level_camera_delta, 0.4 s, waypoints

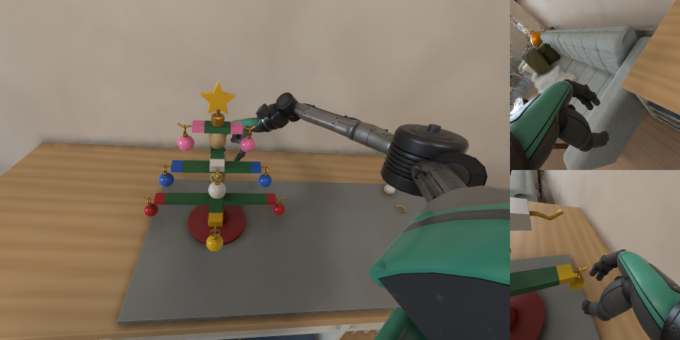R -37 390 599, -31 93 -22, -81 -14 58, 44, tips 14 17 125, 24 76 125, 6 77 126, -10 41 59, -22 41 54. L -568 339 25, 0 100 0, 93 0 -38, 48, tips 15 -15 124, 24 -78 125, 6 -78 125, -10 -40 66, -21 -39 60. Base. Head -40 30. Camera 524, 6 59 80, 100 -10 0

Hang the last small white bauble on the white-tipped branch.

R587502507496548500504t501497500i500502500m500502500r501498505l501498505 L500500500t500500500m500500500r500500500l501500499 B500500500
